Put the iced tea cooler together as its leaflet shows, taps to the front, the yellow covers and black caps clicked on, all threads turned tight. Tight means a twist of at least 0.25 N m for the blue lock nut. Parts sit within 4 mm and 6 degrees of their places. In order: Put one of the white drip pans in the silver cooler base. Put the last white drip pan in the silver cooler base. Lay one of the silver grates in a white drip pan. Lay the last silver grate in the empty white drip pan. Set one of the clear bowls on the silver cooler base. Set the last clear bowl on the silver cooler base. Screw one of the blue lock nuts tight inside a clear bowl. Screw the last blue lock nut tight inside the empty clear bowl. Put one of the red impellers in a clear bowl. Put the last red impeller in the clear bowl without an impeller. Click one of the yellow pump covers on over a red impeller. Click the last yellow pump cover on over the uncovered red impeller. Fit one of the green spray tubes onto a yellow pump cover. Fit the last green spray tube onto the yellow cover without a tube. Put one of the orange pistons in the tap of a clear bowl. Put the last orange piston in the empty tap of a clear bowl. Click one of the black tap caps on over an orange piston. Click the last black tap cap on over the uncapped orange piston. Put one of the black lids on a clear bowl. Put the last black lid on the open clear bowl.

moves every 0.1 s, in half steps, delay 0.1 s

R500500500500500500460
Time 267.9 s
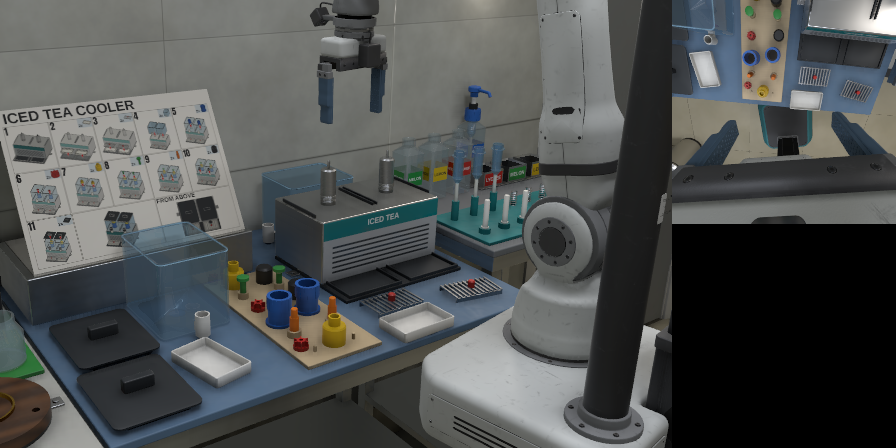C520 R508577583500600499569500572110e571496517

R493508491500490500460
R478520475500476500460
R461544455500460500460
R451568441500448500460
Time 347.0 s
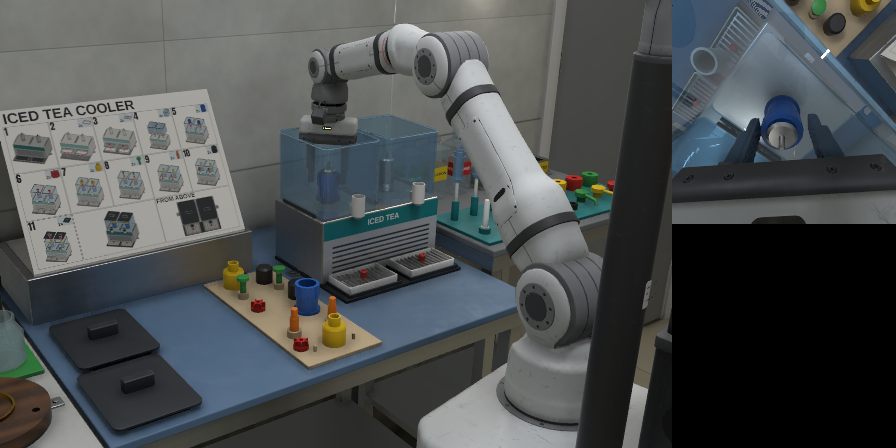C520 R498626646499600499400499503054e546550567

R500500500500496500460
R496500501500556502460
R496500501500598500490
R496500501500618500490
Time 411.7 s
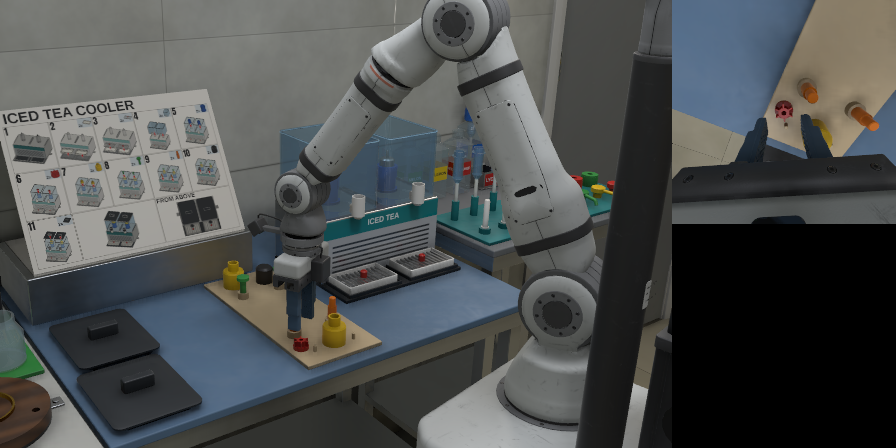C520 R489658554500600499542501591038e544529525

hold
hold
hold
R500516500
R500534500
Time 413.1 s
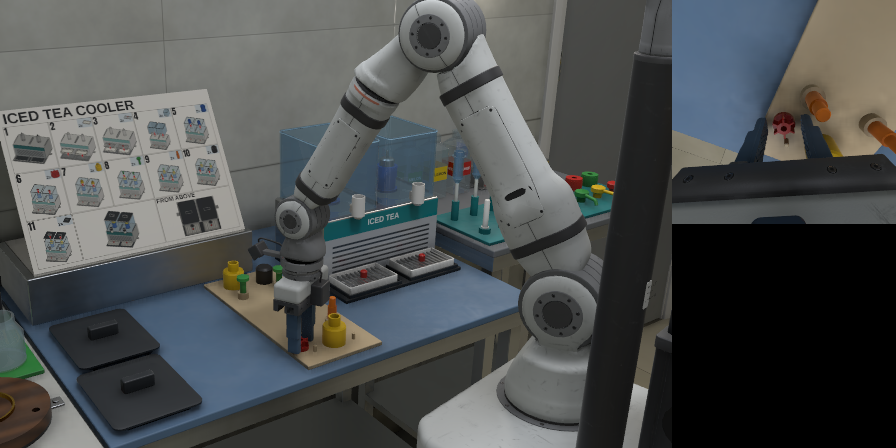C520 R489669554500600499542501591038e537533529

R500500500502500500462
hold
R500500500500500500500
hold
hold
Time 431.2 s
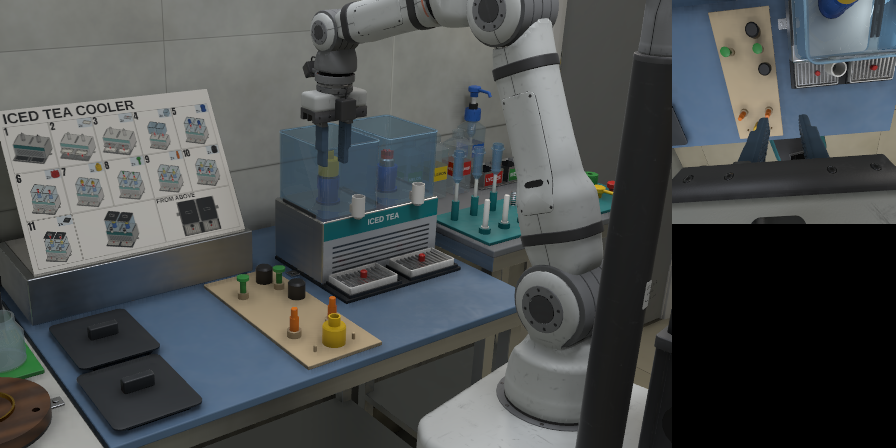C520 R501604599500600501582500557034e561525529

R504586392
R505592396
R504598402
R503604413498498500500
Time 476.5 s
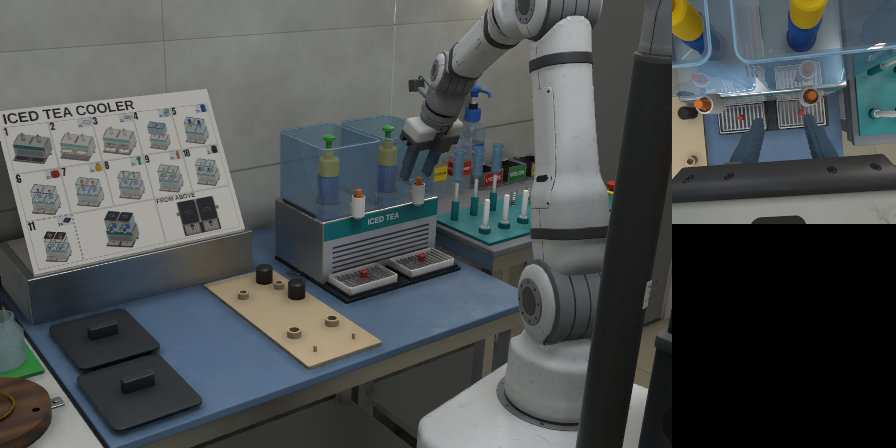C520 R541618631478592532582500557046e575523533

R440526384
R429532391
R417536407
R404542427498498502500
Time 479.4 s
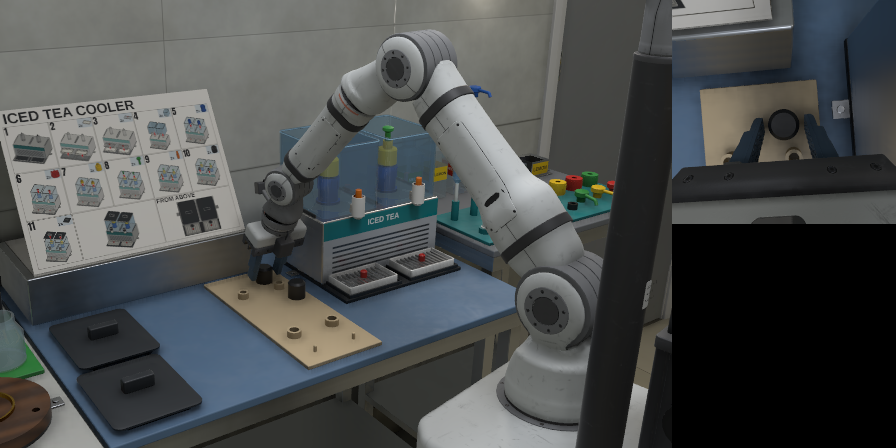C520 R468666620478592532582500558046e531549554

hold
R502500500500500500460
R502500500500500500460
R500500500500500500460
hold
R500498500500500500462
hold
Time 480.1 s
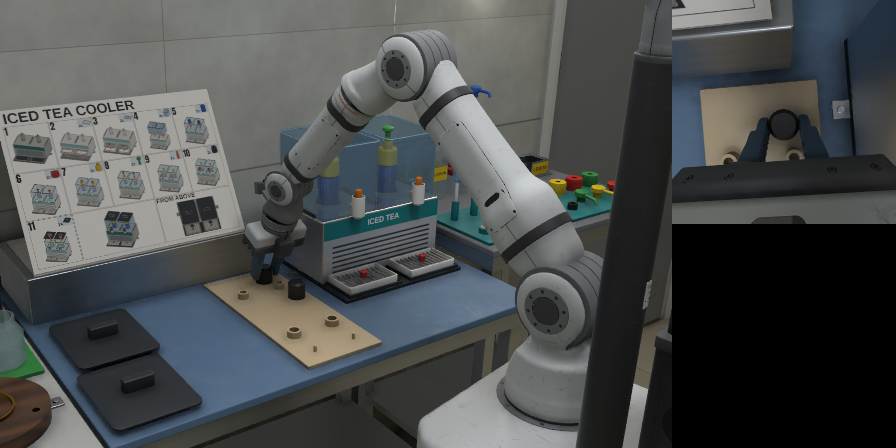C520 R468666620478592532582500558033e531549554

hold
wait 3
R500478498
R503452495
R515422482
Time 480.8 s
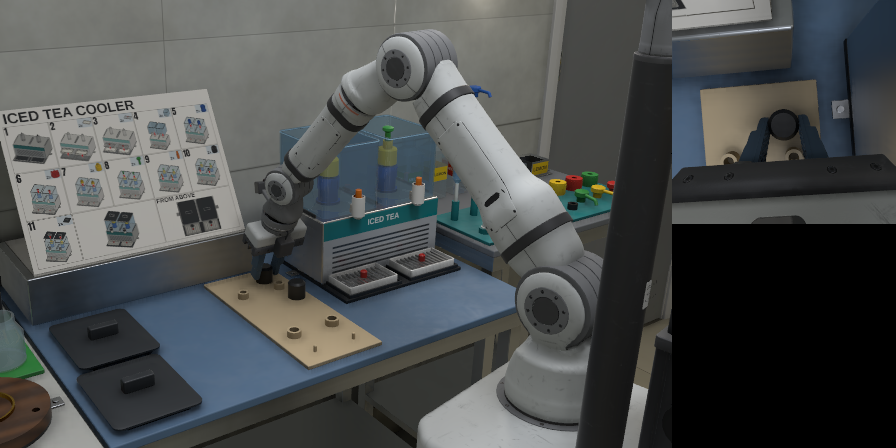C520 R468665620478592531582500558033e532548553

R533406465
R549396448
R564396440
R577400444
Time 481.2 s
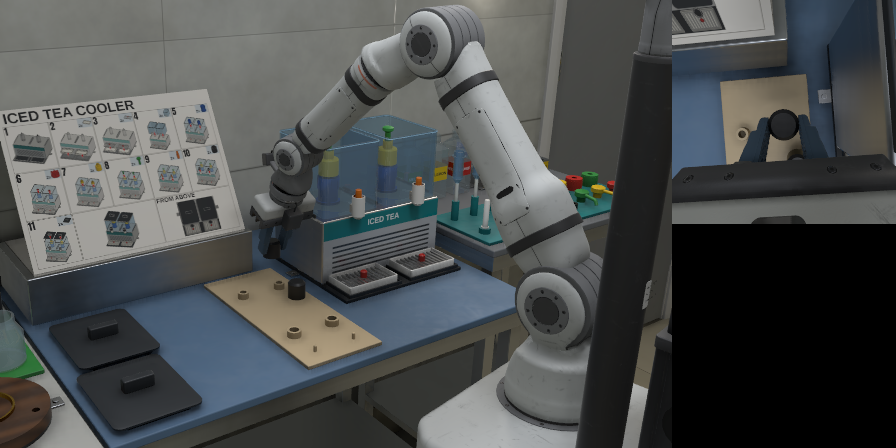C520 R474648614477592532582500558033e541537544

R586402455
R594404478
R597406502500502500500
R598414534
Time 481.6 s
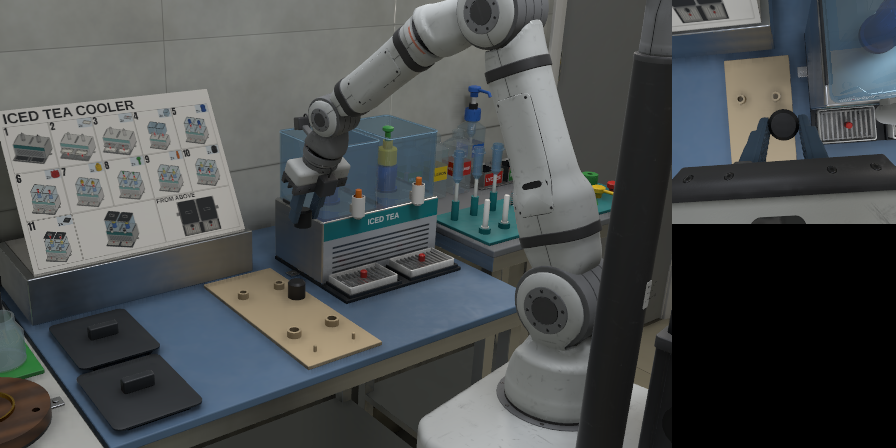C520 R490628605477592532582500558033e559525529

R592426559
R580448577
R564472579
R544500562
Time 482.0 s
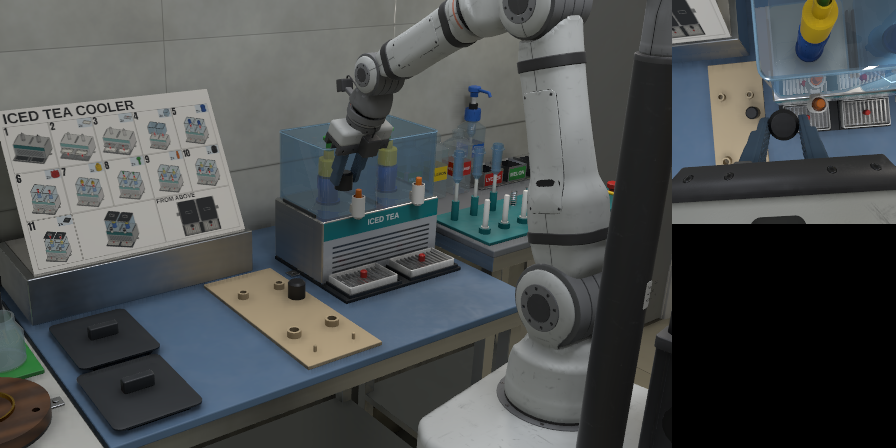C520 R508613615477592532582501557033e569522525

R524518539
R509518517
R503508504
hold
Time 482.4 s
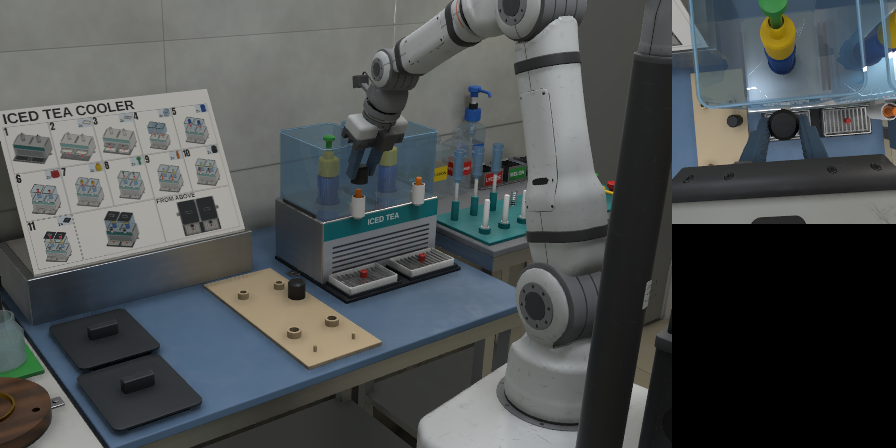C520 R514615624477592532582501557033e569523530

hold
hold
R499514504502500500500
R497528509
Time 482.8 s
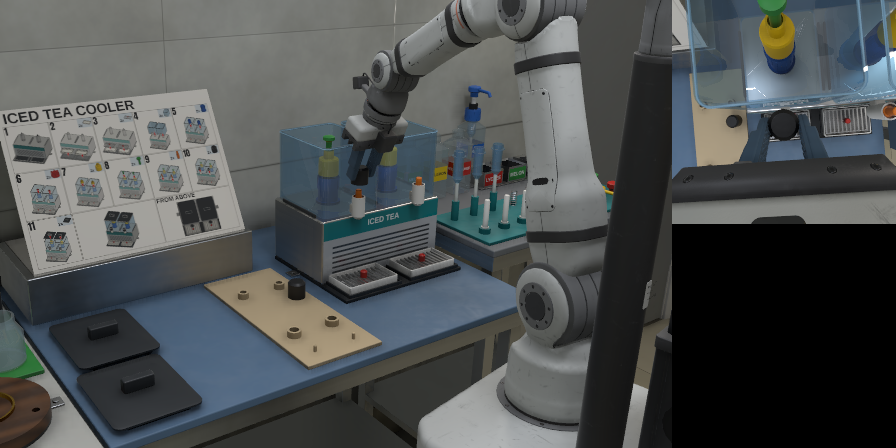C520 R514615624477592532582501557033e569523530

R497536507
R498532502
R500526500
R500522500
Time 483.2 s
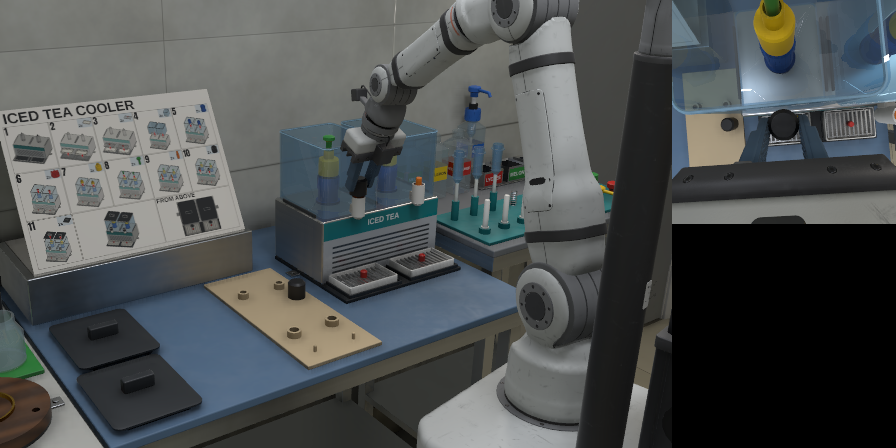C520 R514622625477592533582500557033e567524533

R500518502
R498520502
R498518502
R498522502
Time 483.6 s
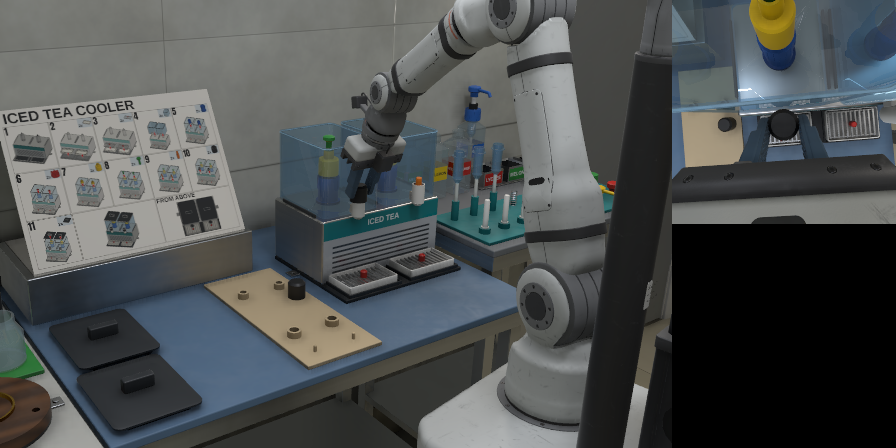C520 R514624625477592533582500557033e566525534

hold
hold
R498512502
R498504502
R498500502
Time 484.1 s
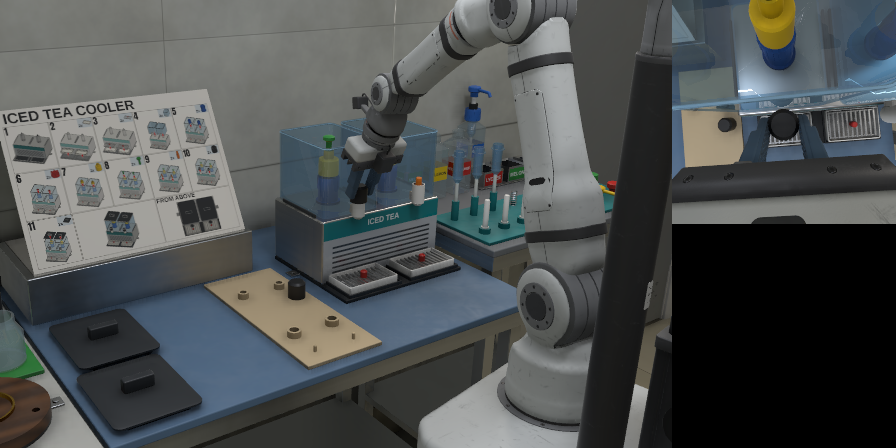C520 R514625625477591533582500557033e566525534

R498496502
hold
hold
R500500500500500500500
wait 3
R500500500500500500510
hold
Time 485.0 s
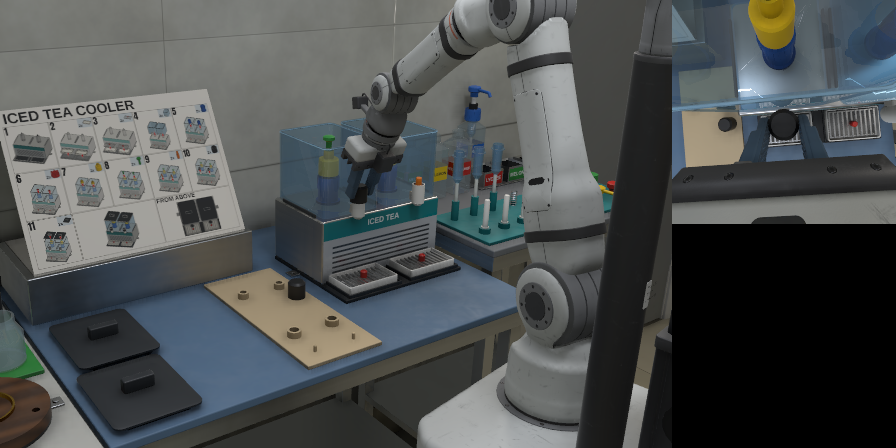C520 R514625625477592533582500557033e567525534

hold
hold
R500498500
R500478500
R498450500500500500503
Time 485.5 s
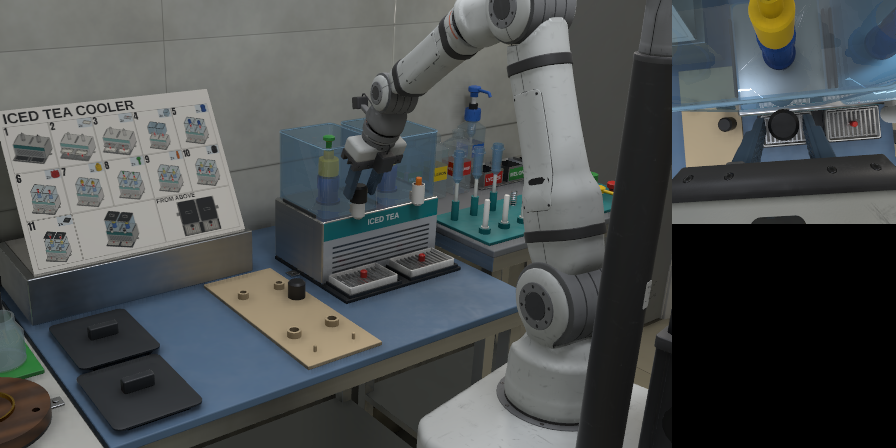C520 R514625625477592533582500557043e567525534

R494440487500504500500
R489452467500512500500
R473482439500524498500
R454510420500534498500
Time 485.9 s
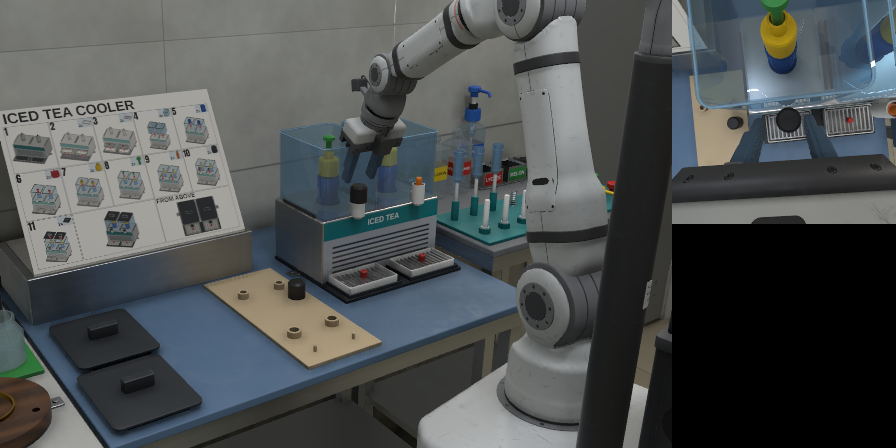C520 R513615622478592533584501554046e569523529

R431542419498542500500
R419566433498544500500
R415588456498540500500
R417600474498534500500
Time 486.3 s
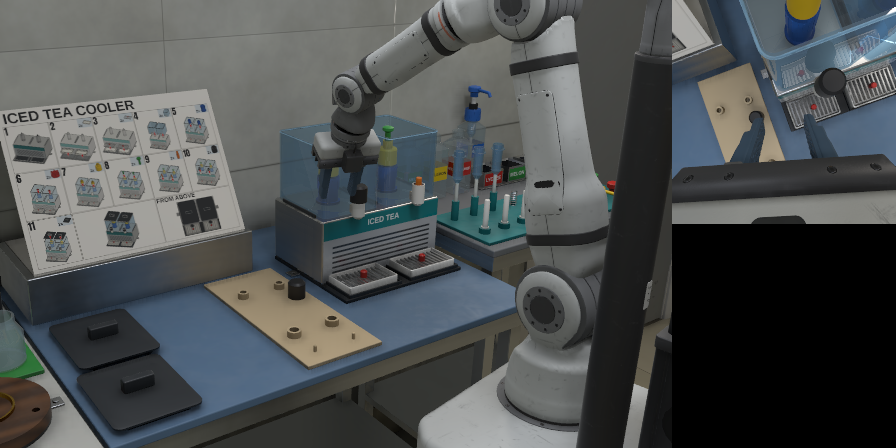C520 R501621607488592537595500530046e564523525

R429610488498528502500
R447616496498520502500
R467604499500512502500
R486582500
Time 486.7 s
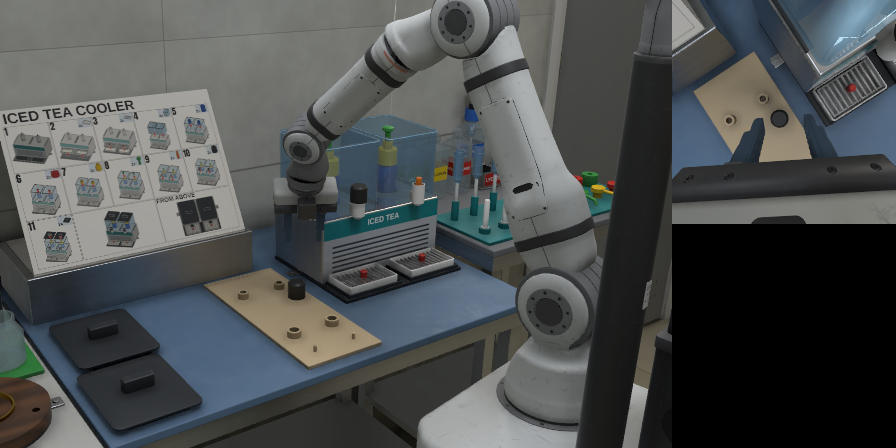C520 R487643603496592538599499511046e546531534

R496546499
hold
R500502500
hold
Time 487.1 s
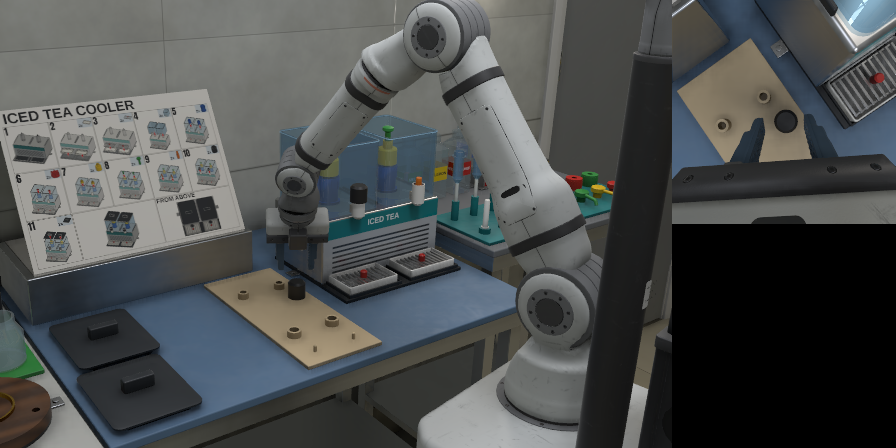C520 R485654603497592539600500509046e540535539

hold
R502518500
R504538499
R502550500
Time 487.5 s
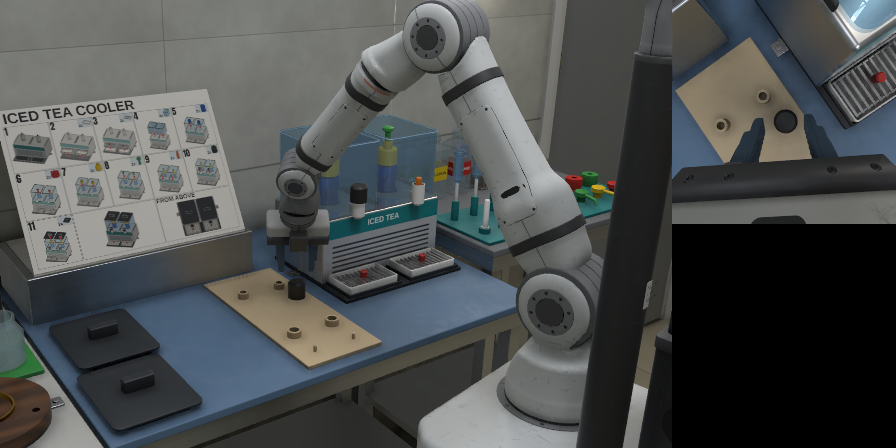C520 R485656603497592539600500509046e539536539

R500546500
R500536498
R500528500
R500516500
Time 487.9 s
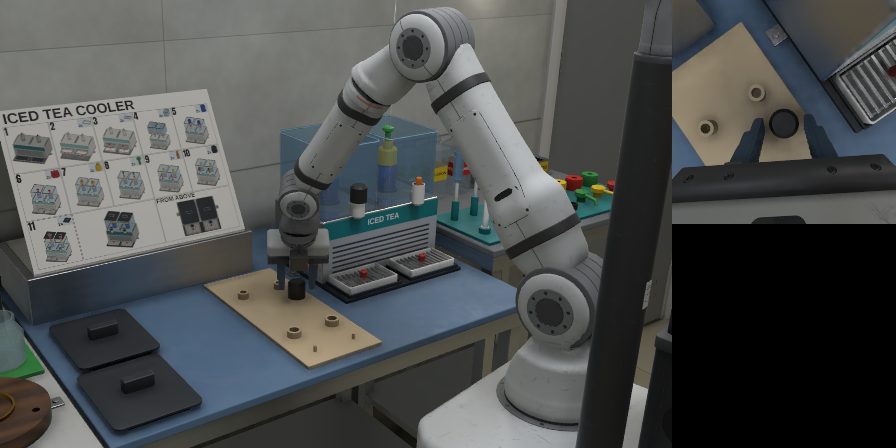C520 R485665603497592539600500509046e535539542

hold
hold
hold
R500498500498500500460
R500498500498500500460
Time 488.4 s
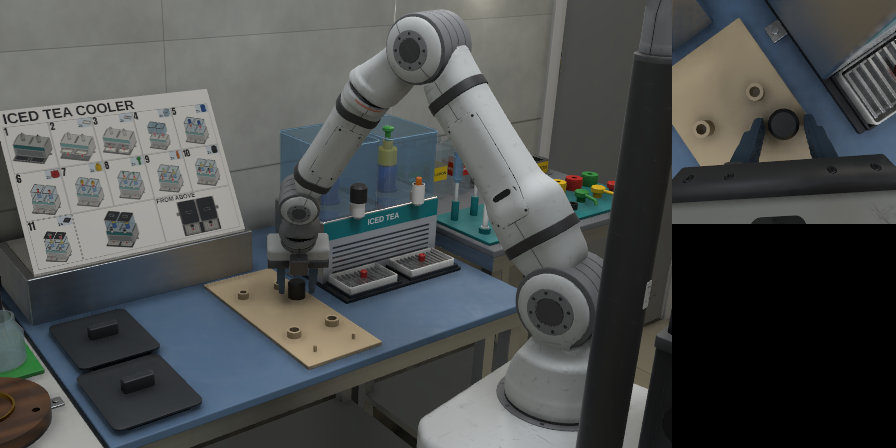C520 R485666603497592539600500509046e534541543

R500498500500500500460
R500500500500500500461
hold
hold
